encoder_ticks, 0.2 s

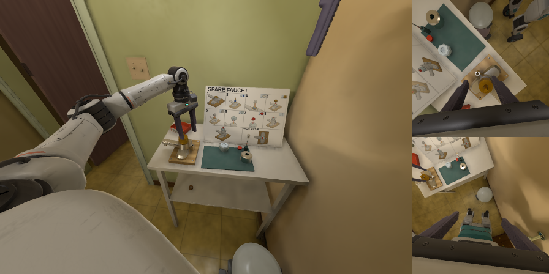R joints 151 -3 -111 47 151 -115 54, 373 2 506, 0 0 -100, 0 -100 0, 128. L joints 78 62 -65 74 -96 100 -83, 512 456 132, 3 -6 -100, -100 7 -3, 69. Torso joints 394. Base. Head 38 37. Camera 138 54 515, 63 49 -60, 62 -79 0
3762,2010,789,2588,3764,738,2657,128,2933,2749,1313,2891,951,3186,1102,69,394,0,0,2048,2482,2468

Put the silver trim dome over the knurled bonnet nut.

3762,2010,789,2587,3764,738,2657,128,2921,2732,1325,2896,966,3167,1223,69,394,0,0,2048,2481,2467
